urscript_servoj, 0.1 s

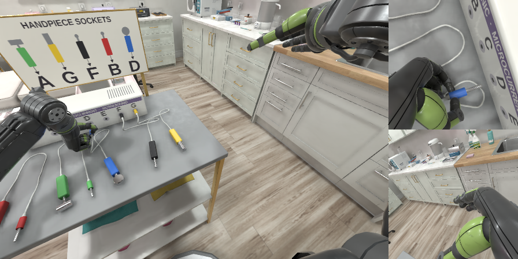R joints 130 67 -83 133 -119 98 -41, 444 -274 1216, 80 32 -50, 42 -90 9, 96, tips 15 -12 123, 21 106 124, 4 106 125, -13 107 122, -28 104 102. L joints 63 45 -52 94 56 -96 159, 586 257 888, 58 -46 -67, 21 -71 67, 3, tips 18 -34 106, 19 -58 108, 7 -45 64, -10 -42 58, -22 -41 52. Torso joints 333. Base. Camera 102 -19 1307, 70 -17 -69, -23 -97 0
servoj([2.2679, 1.1752, -1.4555, 2.3186, -2.0696, 1.7115, -0.7077]) # right
rq_move(0) # right
set_thumb([0.015, -0.012, 0.123]) # right
set_index([0.021, 0.106, 0.124]) # right
set_middle([0.004, 0.106, 0.125]) # right
set_ring([-0.013, 0.107, 0.122]) # right
set_little([-0.028, 0.104, 0.102]) # right
servoj([1.1000, 0.7769, -0.8991, 1.6459, 0.9824, -1.6719, 2.7822]) # left
rq_move(248) # left
set_thumb([0.018, -0.034, 0.106]) # left
set_index([0.019, -0.058, 0.108]) # left
set_middle([0.007, -0.045, 0.064]) # left
set_ring([-0.010, -0.042, 0.058]) # left
set_little([-0.022, -0.041, 0.052]) # left
set_torso([0.333])
set_base([0.000, 0.000, 0.0000])

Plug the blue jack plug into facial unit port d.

servoj([1.1008, 0.7726, -0.9036, 1.6175, 0.9605, -1.6426, 2.7527]) # left
rq_move(255) # left
set_thumb([0.019, -0.038, 0.105]) # left
set_index([0.019, -0.053, 0.106]) # left
set_ring([-0.010, -0.042, 0.057]) # left
set_little([-0.021, -0.041, 0.052]) # left
